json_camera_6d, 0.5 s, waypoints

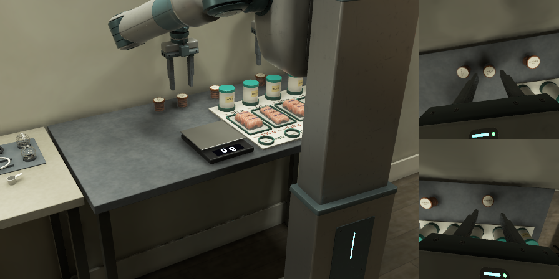R 231 -320 1977, 1 89 46, 91 -19 35, 64. L -105 -205 1823, 1 88 47, 88 -23 42, 64. Base. Camera 761, -1 -88 -47
{"right": {"position": [0.231, -0.320, 1.977], "rotation": [-0.404, -0.416, 0.815, 0.915, -0.195, 0.354], "gripper": 0.064}, "left": {"position": [-0.105, -0.205, 1.823], "rotation": [-0.479, -0.407, 0.778, 0.878, -0.234, 0.418], "gripper": 0.064}, "base": [0.000, 0.000, 0.000]}

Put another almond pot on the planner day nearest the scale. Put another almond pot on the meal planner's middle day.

{"right": {"position": [0.207, -0.307, 2.009], "rotation": [-0.404, -0.427, 0.809, 0.915, -0.198, 0.353], "gripper": 0.064}, "left": {"position": [-0.105, -0.206, 1.823], "rotation": [-0.479, -0.406, 0.778, 0.878, -0.234, 0.418], "gripper": 0.064}, "base": [0.000, 0.000, 0.000]}
